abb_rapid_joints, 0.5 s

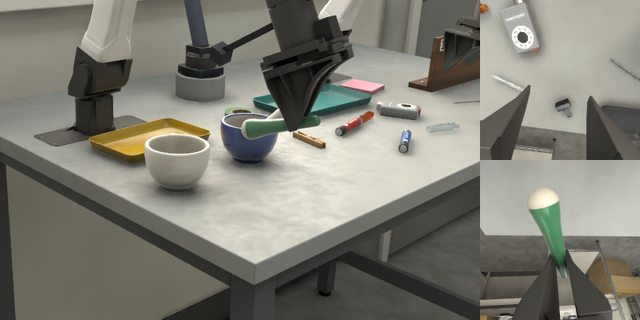R joints 3 18 86 52 86 -12, 474 -278 116, 41 8 -91, -26 97 -3, 15. L joints 0 29 73 83 89 -2, 398 296 108, -6 -2 -100, 4 100 -2, 75. Camera 1047 -991 392, -64 69 -34, 72 70 5
T_ROB_R: MoveAbsJ [2.7,17.6,86.2,51.7,86.3,-11.9], vmax, fine, tool0;
T_ROB_R: g_MoveTo 15.3;
T_ROB_L: MoveAbsJ [0.3,28.5,72.6,82.6,88.8,-1.9], vmax, fine, tool0;
T_ROB_L: g_MoveTo 75.0;

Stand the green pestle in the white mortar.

T_ROB_R: MoveAbsJ [-12.2,-18.4,125.3,25.8,72.1,-16.1], vmax, fine, tool0;
T_ROB_R: g_MoveTo 5.3;
